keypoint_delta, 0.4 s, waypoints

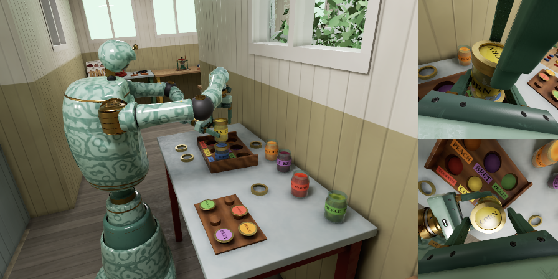R 27 430 1223, -1 100 1, 94 1 -34, 82. L 27 492 1224, 85 34 -40, -43 1 -90, 66. Base. Camera 662, -2 40 92, 100 6 0

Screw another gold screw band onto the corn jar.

R500501500490501475510500523 L499500500505499509496500489 B500500500
